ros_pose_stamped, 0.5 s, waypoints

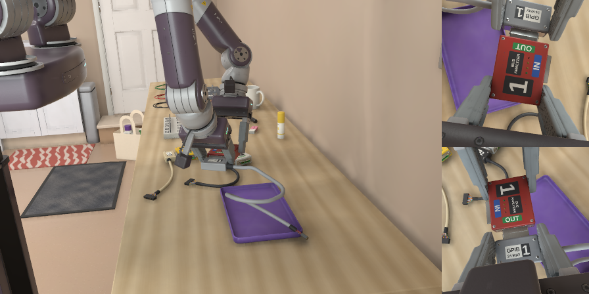R 450 -143 154, 27 58 -77, 91 -42 1, 57. L 486 -64 143, -18 -38 -90, -90 43 0, 59. Camera 366 -1003 491, 10 93 -34, 99 -12 -4
right_pose: {position: {x: 0.4501, y: -0.1430, z: 0.1539}, orientation: {x: -0.790, y: -0.510, z: -0.289, w: 0.180}}
right_gripper: {position: 0.0570}
left_pose: {position: {x: 0.4863, y: -0.0635, z: 0.1428}, orientation: {x: 0.523, y: -0.824, z: 0.116, w: 0.185}}
left_gripper: {position: 0.0594}

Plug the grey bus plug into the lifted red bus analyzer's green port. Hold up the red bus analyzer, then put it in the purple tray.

right_pose: {position: {x: 0.4552, y: -0.1311, z: 0.1541}, orientation: {x: -0.785, y: -0.509, z: -0.299, w: 0.186}}
right_gripper: {position: 0.0471}
left_pose: {position: {x: 0.4829, y: -0.0707, z: 0.1434}, orientation: {x: 0.521, y: -0.822, z: 0.125, w: 0.195}}
left_gripper: {position: 0.0496}
